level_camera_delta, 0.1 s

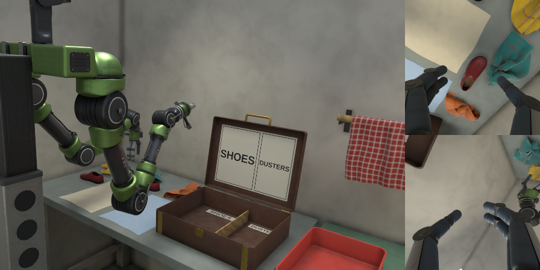R -74 278 1613, 4 21 98, -82 56 -9, 40, tips 0 -29 145, 12 28 147, -12 28 147. L -343 567 1853, -1 100 0, 17 0 99, 90, tips 0 54 145, 12 -53 147, -12 -53 147. Base. Camera 1532, 1 23 97, 100 -5 0

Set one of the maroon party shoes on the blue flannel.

R501556482476504499501t500500500i500500500m500500500 L512507497500506500501t500500500i500500500m500500500 B500500500
